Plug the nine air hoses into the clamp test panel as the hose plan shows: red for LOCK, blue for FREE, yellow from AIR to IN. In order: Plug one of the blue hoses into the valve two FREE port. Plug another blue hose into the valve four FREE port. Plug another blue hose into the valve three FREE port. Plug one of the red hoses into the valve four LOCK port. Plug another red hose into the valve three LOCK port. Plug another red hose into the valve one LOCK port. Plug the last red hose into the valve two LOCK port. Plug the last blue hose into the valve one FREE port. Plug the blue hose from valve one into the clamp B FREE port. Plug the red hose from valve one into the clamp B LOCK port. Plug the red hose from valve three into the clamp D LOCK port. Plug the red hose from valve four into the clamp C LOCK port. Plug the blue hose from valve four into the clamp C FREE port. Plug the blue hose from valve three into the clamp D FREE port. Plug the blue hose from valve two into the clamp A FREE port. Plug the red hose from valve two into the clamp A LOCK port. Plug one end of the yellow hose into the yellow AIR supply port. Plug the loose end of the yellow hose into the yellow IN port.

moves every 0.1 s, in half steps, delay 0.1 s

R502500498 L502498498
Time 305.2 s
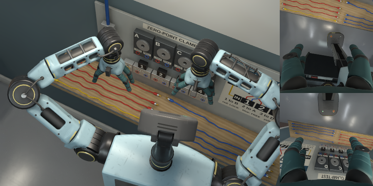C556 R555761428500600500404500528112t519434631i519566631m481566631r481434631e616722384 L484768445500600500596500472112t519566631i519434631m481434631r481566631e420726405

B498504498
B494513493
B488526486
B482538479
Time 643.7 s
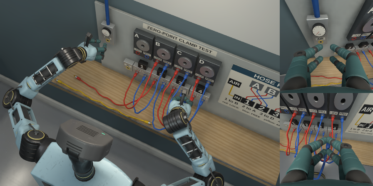C556 R549805444524565572595499469000t519497631i519506633m481506632r481495631e574826370 L465805514549553569582500442017t519517631i519484631m481483631r481517631e381821452

R376496566507494501500e455460585
R374496565509494500500e436472592
R375494564508494498500e427480587
R384496567510496497500e424480580
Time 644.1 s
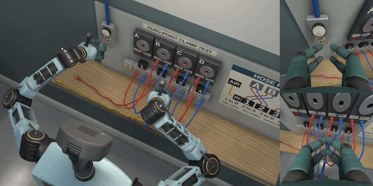C556 R529805456522562575596500472000t519497631i519506633m481506632r481495631e569818384 L465805514549553569582500442017t519517631i519484631m481483631r481517631e381821452

R398496569510502497500e426476570
R425502573513514496500e425486560
R451504578517526494500e427488552
R474506582521534492500
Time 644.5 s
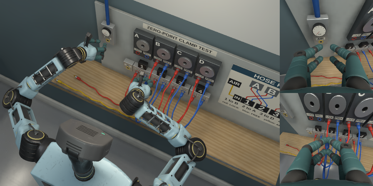C556 R512805467524558577596499471000t519497631i519506633m481505631r481494632e556814396 L465805514549553569582500442017t519517631i519484631m481483631r481517631e381821452

R488508584522540491500
R495510585524540490500
R497514584522538491500
R498522577518526491500m500457459e434502524
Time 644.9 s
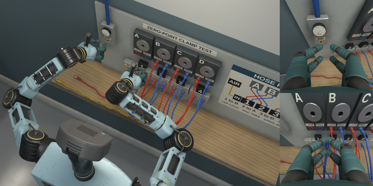C556 R509806481543549576588499452000t519497631i519506633m481505631r481494632e545812403 L465805514549553569582500442017t519517631i519484631m481483631r481517631e381821452

R500530567513516494500e443518515
R501532551509504496500e467522505
R502526535
R502516517
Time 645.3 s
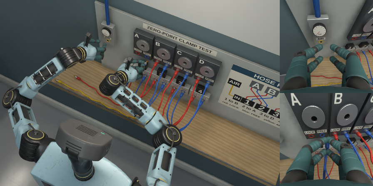C556 R509810493553542573581499441000t519497631i519506633m481505631r481494632e535813406 L465805514549553569582500442017t519517631i519484631m481483631r481517631e381821452

R501506506503498501500
hold
hold
hold
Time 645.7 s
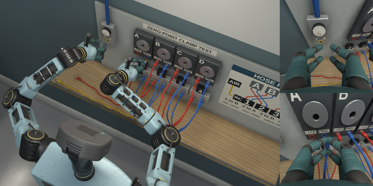C556 R509813496553541575582500442000t519497631i519506633m481505631r481494632e534814406 L465805514549553569582500442017t519517631i519484631m481483631r481517631e381821452

hold
hold
hold
R504498500498490501500
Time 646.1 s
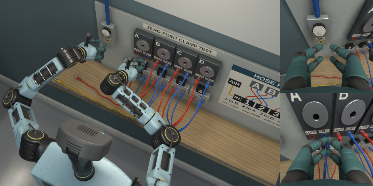C556 R509813496553541575582500442000t519497631i519506633m481505631r481494632e534815406 L465805514549553569582500442017t519517631i519484631m481483631r481517631e381821452

R506496504495480503500
R510496506493470504500
R510494506493468504500
R509496504495476503500
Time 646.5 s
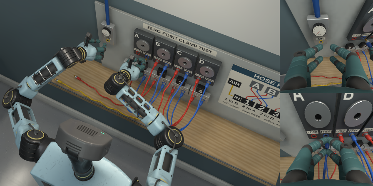C556 R510812497544544579587500452000t519497631i519506633m481505631r481494632e537815405 L465805514549553569582500442017t519517631i519484631m481483631r481517631e381821452

hold
hold
hold
hold
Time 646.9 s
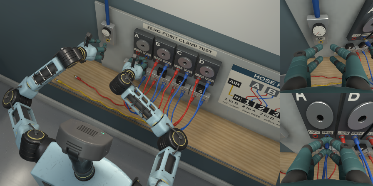C556 R510812498537545581591500459000t519497631i519506633m481505631r481494632e541816404 L465805514549553569582500442017t519517631i519484631m481483631r481517631e381821452

R500498496
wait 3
R501500497
R504500500502498499500
R506500504
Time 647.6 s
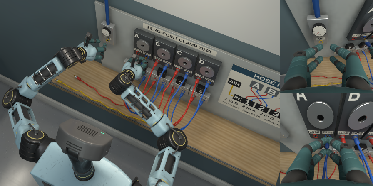C556 R510812498537545581591500459000t519497631i519506633m481505631r481494632e541816404 L465805514549553569582500442017t519517631i519484631m481483631r481517631e381821452

R507498505
R506498508
R506498508
R506500508
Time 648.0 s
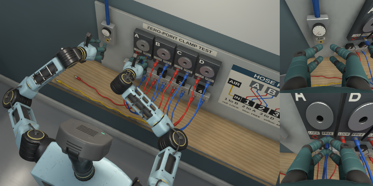C556 R511812499537545582591499459000t519497631i519506633m481505631r481494632e541816404 L465805514549553569582500442017t519517631i519484631m481483631r481517631e381821452

hold
hold
hold
hold
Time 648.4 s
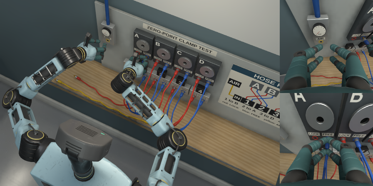C556 R511812500536545582591499460000t519497631i519506633m481505631r481494632e541816404 L465805514549553569582500442017t519517631i519484631m481483631r481517631e381821452

hold
R508500507
R513500513
R516500519e499490503
R520502522e501490502
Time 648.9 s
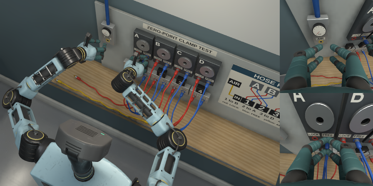C556 R512812501536545582592499460000t519497631i519506633m481505631r481494632e540816404 L465805513549553569582500442017t519517631i519484631m481483631r481517631e381821452

R518502522
R520504522t500531477i500454457m500458462r500543461
R518504522t500528481i500457464m500462469r500539468
R516504519t500524484i500461470m500466474r500535474
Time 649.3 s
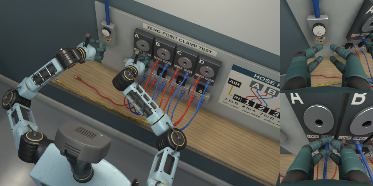C556 R513812503536545581592499460000t519497631i519506633m481505631r481494632e540814404 L465805513549553569582500442017t519517631i519484631m481483631r481517631e381821452

R507504505t500522487i500464475m500469479r500532478
R499500494t500518490i500469480m500474484r500527483
R496500487t500515493i500474486m500479489r500521489
R495500485i500474485m500479488r500522488
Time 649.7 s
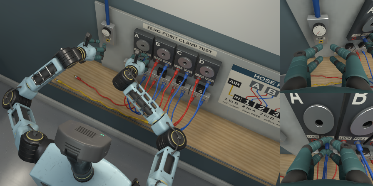C556 R513812503536546581592499460000t519497631i519506633m481505631r481494632e540814404 L465805514549553569582500442017t519517631i519484631m481483631r481517631e381821452

R495498485t500516492i500473484m500478487r500524487
Rt500517491i500471483m500476486r500525486
R497498490t500518490i500470482m500475485r500526485
Ri500469481m500474484r500527484
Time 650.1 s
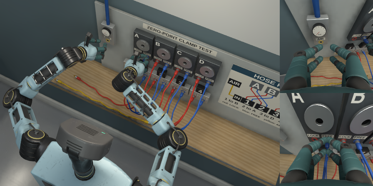C556 R512812502536545582591499460000t519496632i519506633m481506632r481494632e541815404 L465805514549553569582500442017t519517631i519484631m481483631r481517631e381821452

Rt500519489i500468480m500473483r500528483
Rt500520488i500467478m500472482r500529481
Rt500521488i500466477m500471481r500530480
Rt500521487i500465476m500470480r500531479
Rt500522487i500464475m500469479r500532478
Rt500523486i500463474m500468478r500533477
Ri500462473m500467477r500534476
Rt500524485i500461471m500466475r500535475
Rt500524484i500460470m500465474r500535474
Rt500525484i500460469m500464473r500536473
Rt500526483i500459468m500464472r500537472
Rt500526482i500458466m500463470r500538470
Rt500527482i500457465m500462470r500539469
Rt500527481i500457464m500461468r500539468
Rt500528480i500456462m500461467r500540466
Ri500455461m500460466r500541465
Rt500529479i500454460m500459465r500541464
Ri500454459m500459464r500542463
Rt500530478i500453457m500458462r500543462
Rt500530477i500453456m500458461r500543460
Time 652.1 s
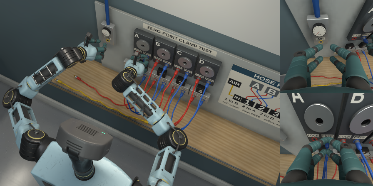C556 R512812502537544582591499459000t519498630i519506633m481505632r481494632e541815404 L465805514549553569582500442017t519517631i519484631m481483631r481517631e381821452

Rt500531476i500452454m500457460r500544459
Ri500452453m500457459r500544458
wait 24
R499498494t500528479i500454458m500459463r500542462 L496508493502494499500
R500498496t500514490i500470478m500474481r500527481 L493522490502488499500
R501498497t500494499i500497494m500499496r500502496 L484546486504478498500
Rt500486501i500510498m500511500r500490499 L478568482504468498500
R501498497m500512500r500489499 L471586478505460497500
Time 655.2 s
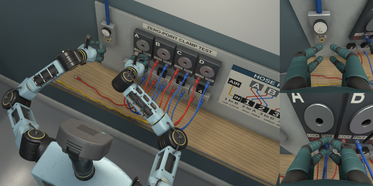C556 R512812502537544582591499460000t519496630i519506632m481506631r481493632e541815404 L464808513546552572585500447017t519517631i519484631m481483631r481517631e380822451

R500496496m500512500r500488500 L468596476506456499500
R501494497i500505500m500506500r500495500 L468602476506454499500e490536476
R500488496m500501500 L469604478506452499500e499538480
R500480491498500501500r500501500 L469604478506452499500e510550479
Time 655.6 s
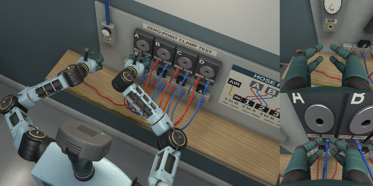C556 R512812502536545582591499460015t519484631i519516631m481518631r481482631e540815404 L459823510528549582595500468017t519517631i519484631m481484631r481517631e376827446

R503472483496500502500 L468602476508452498500e524570472
R515470472489498505500 L468602476507452501500e538588463
R533472463482498509500 L468602476507452501500e548598452
R553480454470496512500 L468604476507450501500e553600445
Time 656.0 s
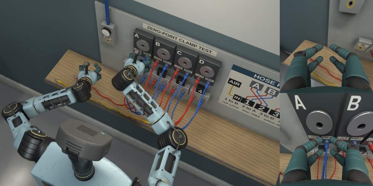C556 R512809500536547581592499460016t519484631i519516631m481517631r481483631e541814404 L453840507506546589600499493017t519517631i519484631m481484631r481517631e378837442

R569486446465496515500 L470604475507450501500e557596436
R580490436470494512500 L470602475508452503500e559588430
R586492426484492508500 L471594477506456504500e559576430
R589494418503492501500 L477576480504464504500e551558441
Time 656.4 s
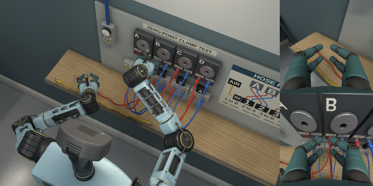C556 R522806492530562573593500462016t519484631i519516631m481517631r481483631e548812402 L447857504482543589598499520017t519517631i519484631m481484631r481517631e386852432

R588496416517494494500 L483554484504474503500e539540458
R572496429521496492500 L492530488e526522476
R551498446518496491500 L496516493
R529498468511498495500
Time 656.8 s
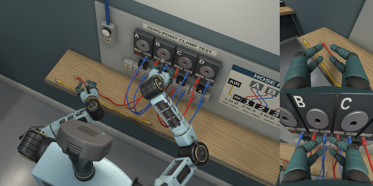C556 R536805480527557577594501466016t519484631i519516631m481517631r481483631e562818391 L443867502467540586593500536017t519517631i519484631m481484631r481517631e393860424

hold
hold
hold
hold
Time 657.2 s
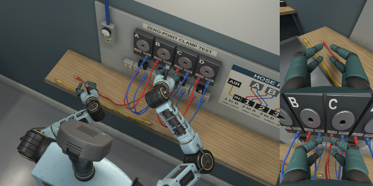C556 R539805476528553580594500467016t519484631i519516631m481517631r481483631e566821386 L443868502467540585593500537017t519517631i519484631m481484631r481517631e393860423

L491508518e507504496
L482520540e513508489
L472532565e524516481
L466538580499500498500e536520478
